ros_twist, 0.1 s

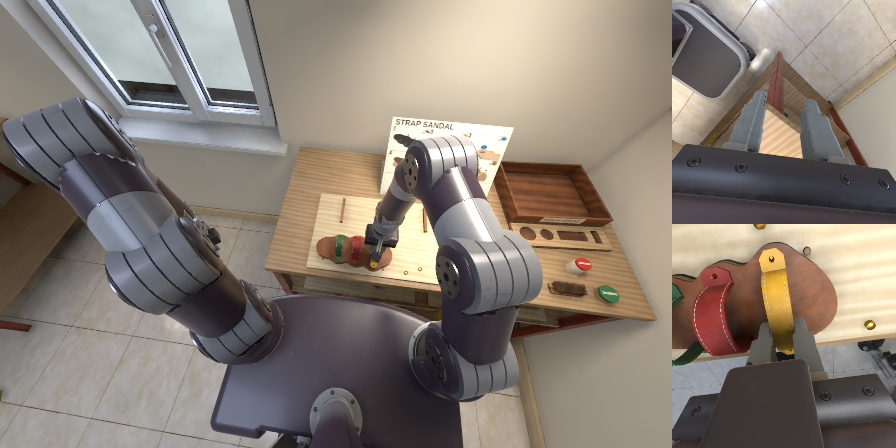R 379 -75 79, -1 3 -100, 0 -100 -3, 22. L 253 402 165, 1 1 -100, 84 54 1, 38. Base. Camera 9 11 849, 50 7 -86, 14 -99 0

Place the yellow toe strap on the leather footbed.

right_twist: {linear: {x: -0.005, y: -0.008, z: -0.015}, angular: {x: 0.00, y: 0.00, z: 0.00}}
right_gripper: {position: 0.000}
left_twist: {linear: {x: 0.000, y: 0.000, z: 0.000}, angular: {x: 0.00, y: 0.00, z: 0.00}}
left_gripper: {position: 0.038}
cmd_vel: {linear: {x: 0.000, y: 0.000}, angular: {z: 0.00}}
